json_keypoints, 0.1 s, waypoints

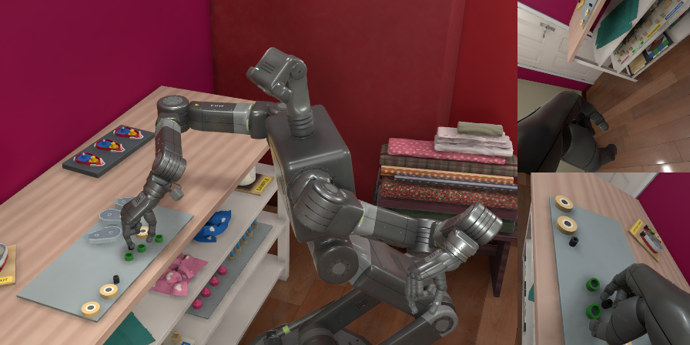R 488 15 858, 0 0 -100, 95 30 0, 18, tips 15 24 124, 15 70 126, 6 44 74, -10 40 66, -21 39 59. L -121 465 921, 11 39 -91, -97 26 0, 12, tips 15 -27 124, 16 -65 126, 7 -44 74, -10 -40 66, -21 -39 59. Base. Camera 401 1533 1941, -13 -85 -51, -99 16 -1
{"right": {"points": [488.9, 15.1, 977.6, 470.2, 9.2, 857.7, 506.6, 20.6, 857.6], "thumb": [15.1, 23.7, 124.4], "index": [15.2, 70.3, 125.7], "middle": [5.9, 43.5, 73.9], "ring": [-9.7, 40.1, 65.8], "little": [-21.4, 39.1, 59.3]}, "left": {"points": [-133.7, 417.2, 1030.2, -136.5, 468.7, 920.7, -105.7, 460.4, 920.7], "thumb": [14.7, -27.5, 124.2], "index": [15.7, -65.1, 125.9], "middle": [6.7, -43.7, 73.8], "ring": [-9.7, -40.1, 65.8], "little": [-21.4, -38.9, 59.3]}, "base": [0.0, 0.0, 0.000]}

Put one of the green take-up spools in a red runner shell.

{"right": {"points": [489.2, 14.8, 970.3, 470.5, 9.5, 850.4, 507.1, 20.6, 850.3], "thumb": [15.3, 23.9, 124.4], "index": [15.0, 70.2, 125.7], "middle": [6.8, 43.0, 73.2], "ring": [-9.7, 40.5, 65.6], "little": [-21.2, 39.1, 59.3]}, "left": {"points": [-133.5, 417.0, 1030.3, -135.9, 468.3, 920.8, -106.0, 460.3, 920.8], "thumb": [14.8, -27.5, 124.1], "index": [15.6, -65.2, 125.9], "middle": [6.6, -43.7, 73.2], "ring": [-9.7, -40.1, 65.9], "little": [-20.8, -39.0, 58.7]}, "base": [0.0, 0.0, 0.001]}
